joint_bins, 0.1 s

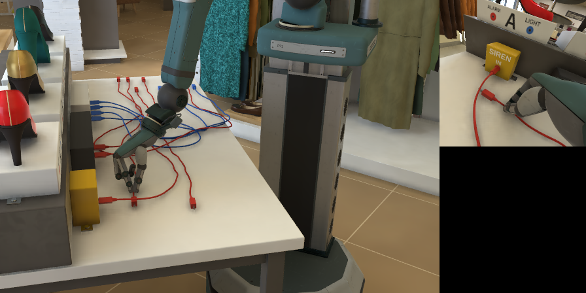R joints 26 65 99 -27 36, 612 -237 15, 32 23 -92, 59 -81 0, 0, tips 17 42 125, 17 51 125, 6 44 72. Torso joints 699. Base. Camera 1583 371 628, -85 -34 -41, -38 93 2

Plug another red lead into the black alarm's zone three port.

130 127 130 127 125 0 128 128 128 128 128 128 128 128 127 128 128 128 128
